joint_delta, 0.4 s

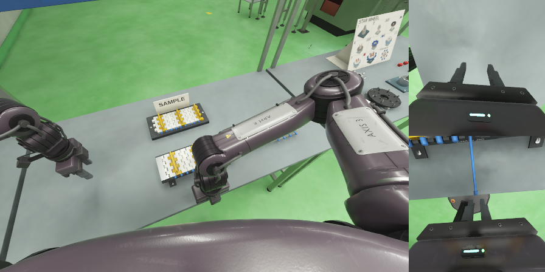R joints 84 17 -113 121 -72 -18 -4, 276 -37 55, 1 -1 -100, 30 -95 1, 14. L joints 109 79 -125 109 -73 -2 -132, 394 397 111, 0 0 -100, 95 32 0, 50. Torso joints 806. Base. Camera 127 -3 665, 56 -5 -83, -8 -100 0

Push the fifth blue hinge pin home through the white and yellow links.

R501500501500499501501486 B500500500
